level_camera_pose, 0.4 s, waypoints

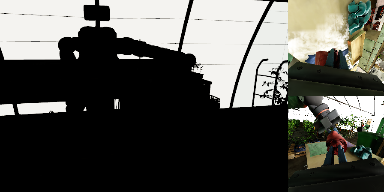R -167 289 1270, 94 0 -33, -32 -31 -90, 13. L -63 297 1221, -19 82 -54, -27 -57 -77, 13. Base. Camera 1282, 0 23 97, 100 -1 0
R458572567594500467468469410013 L484574555481582446473443423013 B500500500

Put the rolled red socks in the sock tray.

R450571566595508471478451416016 L484574554487586450481448417010
